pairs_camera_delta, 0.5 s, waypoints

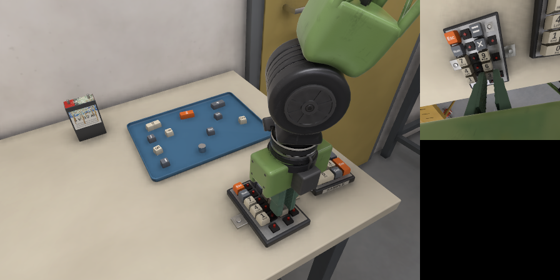R 122 119 509, 5 76 65, 89 -33 32, 14. Base. Camera 452, -5 -76 -65

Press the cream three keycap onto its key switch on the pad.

rotation rx=+0.0 ry=+0.2 rz=-0.2 grip=+15 | base forward=+0 left=+0 turn_left=+0.0
